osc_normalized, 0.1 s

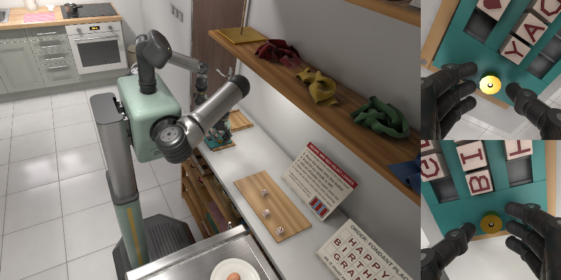R 473 115 82, 0 1 -100, 99 -13 0, 33, tips 0 -26 145, 23 24 147, 0 25 147, -23 24 147. L 467 395 82, -1 0 -100, -87 -49 0, 33, tips 0 26 145, 23 -24 146, 0 -24 147, -23 -24 146. Base. Camera -155 -901 1104, 37 66 -66, 90 -43 6

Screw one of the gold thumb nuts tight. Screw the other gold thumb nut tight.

[0.001, -0.003, -0.007, -0.011, 0.000, 0.016, 0.47, 0.000, 0.000, 0.000, 0.000, 0.000, 0.000, 0.000, 0.000, 0.000, 0.000, 0.000, 0.000, 0.002, 0.001, -0.005, -0.002, 0.001, 0.019, 0.47, 0.000, 0.000, 0.000, 0.000, 0.000, 0.000, 0.000, 0.000, 0.000, 0.000, 0.000, 0.000, 0.000, 0.000, 0.000]
